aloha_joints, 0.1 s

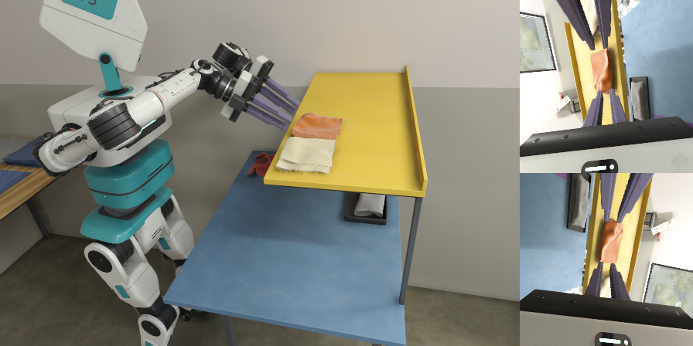R joints 115 12 -90 99 60 -75 -6, 568 68 426, 80 22 -55, 56 6 83, 16. L joints 102 51 -73 123 58 -86 -18, 555 185 425, 83 -5 -55, -56 -6 -83, 16. Torso joints 381. Base. Camera 887 -815 841, -36 77 -52, 92 37 -9
[1.778, 0.890, -1.282, 2.144, 1.015, -1.495, -0.318, 0.12, 2.005, 0.217, -1.572, 1.734, 1.050, -1.317, -0.107, 0.13, 0.381, 0.000, 0.000, 0.000]

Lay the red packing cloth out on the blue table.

[1.802, 0.895, -1.260, 2.162, 1.068, -1.533, -0.315, 0.12, 2.023, 0.226, -1.547, 1.758, 1.091, -1.347, -0.106, 0.13, 0.381, 0.000, 0.000, 0.000]
